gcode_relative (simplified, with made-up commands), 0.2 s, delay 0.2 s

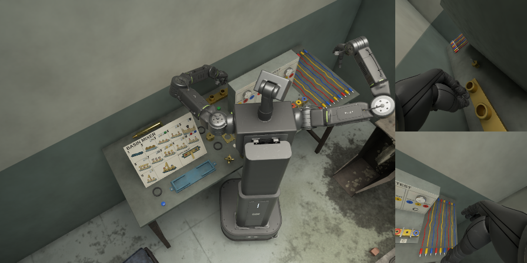R 391 -412 488, 0 0 -100, 100 0 0, 81, tips 13 -10 103, 18 89 104, 3 90 105, -11 90 102, -24 88 86. L 572 158 138, 0 0 -100, -57 82 -1, 0, tips 13 -34 105, 20 -44 106, 5 -44 106, -8 -34 55, -18 -33 50. Base. Camera -735 220 1692, 52 6 -85, -2 -100 -8

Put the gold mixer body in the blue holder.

T2 G91 G1 X1.2 Y1.0 Z-10.7 A0.0 B0.0 C0.0 S47.6
T2 M100 (thumb) 0.0 9.7 -0.1
T2 M100 (index) -1.0 -12.0 0.0
T2 M100 (middle) 0.0 -10.9 -0.2
